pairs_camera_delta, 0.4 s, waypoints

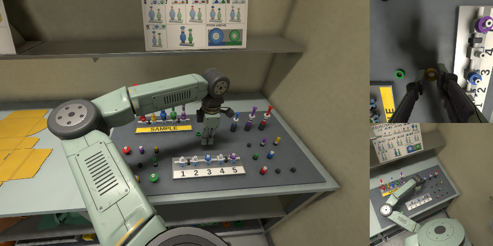R 89 61 622, 0 74 67, 7 67 -74, 21. Base. Camera 536, 0 -74 -67

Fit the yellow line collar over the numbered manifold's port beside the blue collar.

position x=-33 y=+12 z=-67 rotation rx=-0.2 ry=+0.0 rz=+0.0 grip=-4 | base forward=+0 left=+0 turn_left=+0.0
